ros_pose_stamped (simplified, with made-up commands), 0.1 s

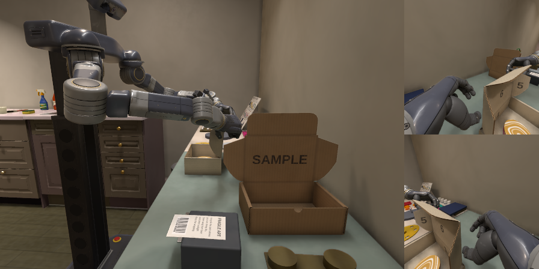R 565 -120 178, -8 70 -71, 90 35 25, 23, tips 15 20 124, 15 73 125, 6 44 74, -10 41 66, -21 39 60. L 565 147 178, -8 -70 -71, -90 35 -25, 37, tips 15 -21 124, 23 -73 125, 6 -73 125, -10 -40 66, -21 -39 60. Base. Camera 539 -969 357, -8 97 -21, 100 8 -1
right_pose: {position: {x: 0.5649, y: -0.1204, z: 0.1777}, orientation: {x: -0.483, y: -0.788, z: -0.302, w: 0.236}}
right_gripper: {position: 0.0229}
right_thumb: {thumb_x: 0.0149, thumb_y: 0.0204, thumb_z: 0.1240}
right_index: {index_x: 0.0150, index_y: 0.0731, index_z: 0.1251}
right_middle: {middle_x: 0.0062, middle_y: 0.0436, middle_z: 0.0740}
right_ring: {ring_x: -0.0096, ring_y: 0.0406, ring_z: 0.0660}
right_little: {little_x: -0.0215, little_y: 0.0392, little_z: 0.0597}
left_pose: {position: {x: 0.5655, y: 0.1474, z: 0.1779}, orientation: {x: 0.483, y: -0.788, z: 0.301, w: 0.235}}
left_gripper: {position: 0.0368}
left_thumb: {thumb_x: 0.0151, thumb_y: -0.0209, thumb_z: 0.1242}
left_index: {index_x: 0.0233, index_y: -0.0729, index_z: 0.1249}
left_middle: {middle_x: 0.0061, middle_y: -0.0725, middle_z: 0.1251}
left_ring: {ring_x: -0.0101, ring_y: -0.0402, ring_z: 0.0662}
left_little: {little_x: -0.0215, little_y: -0.0392, little_z: 0.0597}
base: {forward: 0.0000, left: 0.0000, turn_left: 0.000}

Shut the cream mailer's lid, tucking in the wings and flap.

right_pose: {position: {x: 0.5543, y: -0.1100, z: 0.1791}, orientation: {x: -0.482, y: -0.788, z: -0.301, w: 0.237}}
right_gripper: {position: 0.0231}
right_thumb: {thumb_x: 0.0143, thumb_y: 0.0210, thumb_z: 0.1242}
right_index: {index_x: 0.0148, index_y: 0.0733, index_z: 0.1251}
right_middle: {middle_x: 0.0059, middle_y: 0.0436, middle_z: 0.0733}
right_ring: {ring_x: -0.0096, ring_y: 0.0406, ring_z: 0.0661}
right_little: {little_x: -0.0210, little_y: 0.0394, little_z: 0.0593}
left_pose: {position: {x: 0.5548, y: 0.1376, z: 0.1783}, orientation: {x: 0.483, y: -0.788, z: 0.300, w: 0.236}}
left_gripper: {position: 0.0372}
left_thumb: {thumb_x: 0.0153, thumb_y: -0.0208, thumb_z: 0.1243}
left_index: {index_x: 0.0233, index_y: -0.0731, index_z: 0.1249}
left_middle: {middle_x: 0.0061, middle_y: -0.0727, middle_z: 0.1251}
left_little: {little_x: -0.0206, little_y: -0.0389, little_z: 0.0593}
base: {forward: -0.0001, left: 0.0002, turn_left: 0.000}
